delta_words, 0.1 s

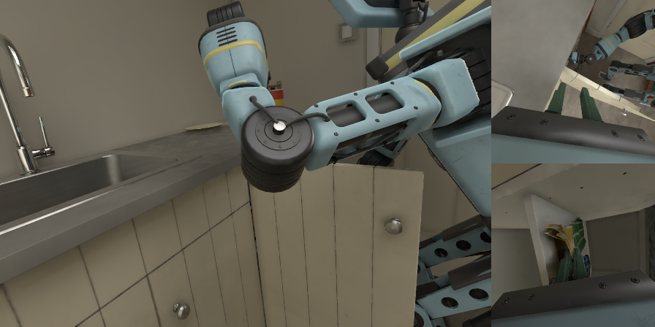R 14 489 885, -91 26 32, -25 -96 8, 4. L 17 50 658, 17 88 43, 93 0 -37, 28. Base. Camera 1064, -3 26 96, 99 12 0

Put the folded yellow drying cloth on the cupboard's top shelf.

R right 5 down 6 near 4 tipaway 0 close 2 L right 0 B500500500
